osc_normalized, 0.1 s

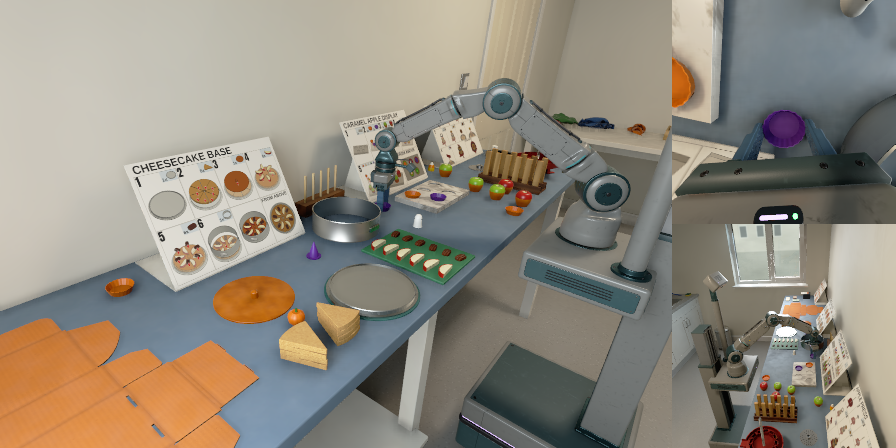R 640 232 19, 0 -1 -100, -34 94 0, 58. Base. Camera -93 1345 544, 59 -69 -42, -75 -66 3

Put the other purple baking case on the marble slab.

[0.000, -0.009, 0.059, 0.000, 0.000, 0.000, 0.03, 0.000, 0.000, 0.000]
